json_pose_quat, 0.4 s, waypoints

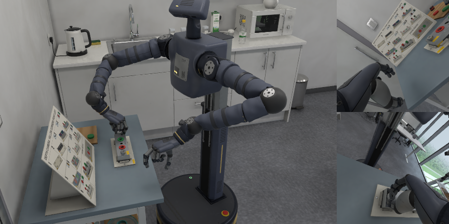R 447 -84 65, 0 -1 -100, -81 58 -1, 16, tips 14 34 124, 23 64 125, 6 65 125, -10 40 61, -21 40 55. L 439 329 122, 34 9 -94, -89 36 -29, 66, tips 15 -6 125, 24 -87 125, 7 -87 125, -10 -40 66, -21 -39 59. Base. Camera 873 1213 897, -43 -77 -48, -87 50 -2
{"right": {"position": [0.447, -0.084, 0.065], "rotation": [0.001, 0.458, -0.889, 0.005], "gripper": 0.016, "thumb": [0.014, 0.034, 0.124], "index": [0.023, 0.064, 0.125], "middle": [0.006, 0.065, 0.125], "ring": [-0.010, 0.040, 0.061], "little": [-0.021, 0.040, 0.055]}, "left": {"position": [0.439, 0.329, 0.122], "rotation": [0.169, -0.564, 0.806, -0.060], "gripper": 0.066, "thumb": [0.015, -0.006, 0.125], "index": [0.024, -0.087, 0.125], "middle": [0.007, -0.087, 0.125], "ring": [-0.010, -0.040, 0.066], "little": [-0.021, -0.039, 0.059]}, "base": [0.000, 0.000, 0.000]}

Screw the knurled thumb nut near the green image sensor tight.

{"right": {"position": [0.445, -0.084, 0.064], "rotation": [-0.002, 0.081, -0.997, 0.001], "gripper": 0.001, "thumb": [0.016, 0.051, 0.118], "index": [0.022, 0.056, 0.123], "middle": [0.006, 0.055, 0.121], "ring": [-0.010, 0.040, 0.058], "little": [-0.021, 0.040, 0.052]}, "left": {"index": [0.024, -0.086, 0.125]}}
